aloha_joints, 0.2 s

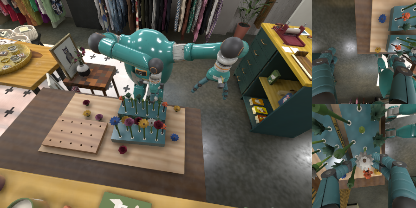R joints 139 24 -90 82 -58 81 86, 402 125 176, 0 0 -100, -100 5 0, 33, tips 0 -25 144, 12 25 146, -12 25 146. L joints 136 94 -84 91 -66 115 -60, 426 395 324, 0 0 -100, 0 -100 0, 126, tips 0 75 145, 12 -74 147, -12 -74 147. Torso joints 432. Base. Camera 934 208 823, -61 -8 -79, -19 98 5
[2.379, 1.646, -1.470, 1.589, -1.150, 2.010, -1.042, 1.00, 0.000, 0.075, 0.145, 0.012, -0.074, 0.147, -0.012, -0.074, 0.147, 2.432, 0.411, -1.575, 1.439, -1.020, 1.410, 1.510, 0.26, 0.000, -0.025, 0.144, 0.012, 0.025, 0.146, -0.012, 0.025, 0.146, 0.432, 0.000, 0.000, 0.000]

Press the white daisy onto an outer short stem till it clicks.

[2.379, 1.646, -1.470, 1.589, -1.150, 2.009, -1.042, 1.00, 0.000, 0.075, 0.145, 0.012, -0.074, 0.147, -0.012, -0.074, 0.147, 2.432, 0.411, -1.575, 1.438, -1.020, 1.411, 1.509, 0.14, 0.000, -0.016, 0.142, 0.012, 0.017, 0.143, -0.012, 0.016, 0.143, 0.432, 0.000, 0.000, 0.000]
